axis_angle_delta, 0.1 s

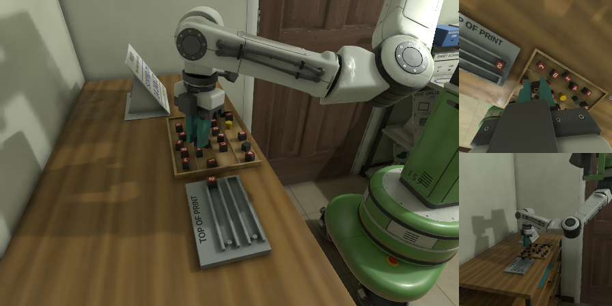R 842 128 86, 10 0 -99, 71 -70 7, 19. Base. Camera 863 634 412, -15 -79 -59, -98 18 0

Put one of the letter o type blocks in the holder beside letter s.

position: -1.0 5.3 -0.2; rotation: -0.11 -0.06 0.99 22.2; gripper: 0.0
base: 0.0 0.0 0.0
